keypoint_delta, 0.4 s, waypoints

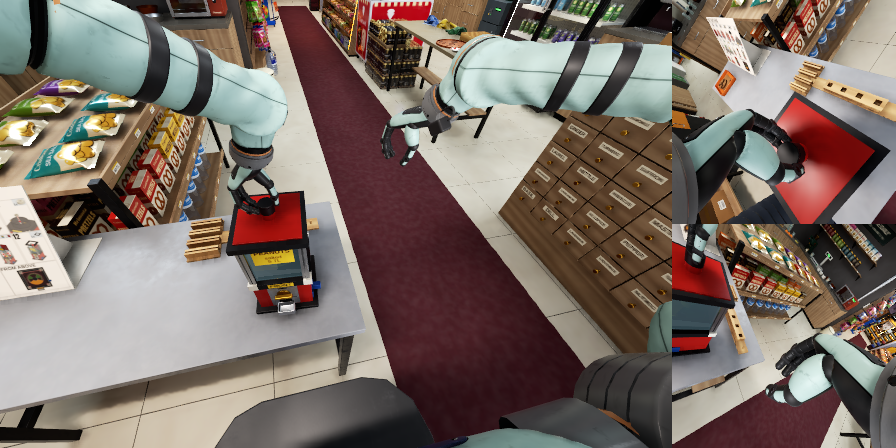R 128 289 437, 0 100 0, -66 0 75, 22, tips 13 22 104, 18 57 105, 4 57 105. L -137 345 351, 35 94 0, 94 -35 0, 28, tips 13 -17 104, 18 -59 105, 4 -58 105. Base. Head -12 45. Camera 672, 1 75 66, 100 -1 0

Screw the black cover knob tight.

R499500500503500497497500504t500500500m500501500 L513501533449504413497494459t500490498i500506499m500505499 B500500500 E501500
